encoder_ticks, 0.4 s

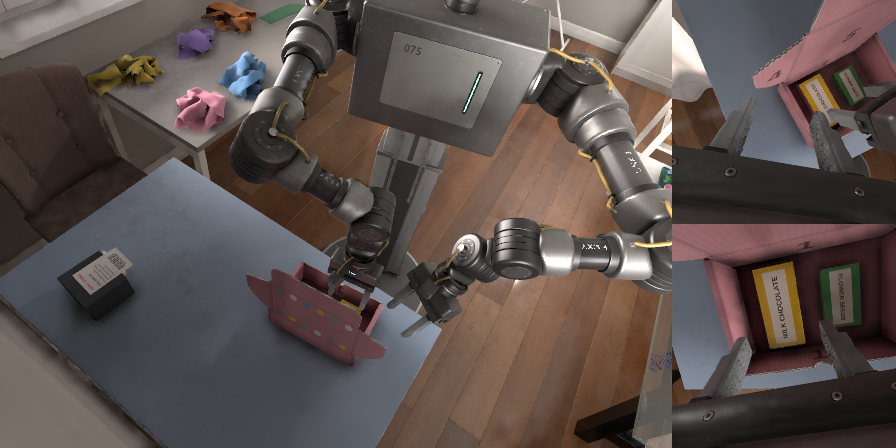R joints 84 2 -114 101 -69 -23 15, 461 -35 130, 21 0 -98, -11 -99 -2, 70. L joints 82 33 -97 116 -51 -27 -67, 519 87 230, 36 -42 -84, -76 -65 0, 56. Torso joints 852. Base. Camera 935 3 1016, -60 -12 -79, -32 94 10
3001,2071,751,3193,1262,1789,2220,70,2980,2422,939,3369,1466,1737,1281,56,852,0,0,2048

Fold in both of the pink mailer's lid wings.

3054,2343,761,3433,1380,1686,1912,56,2979,2426,943,3352,1471,1749,1266,56,852,0,0,2048
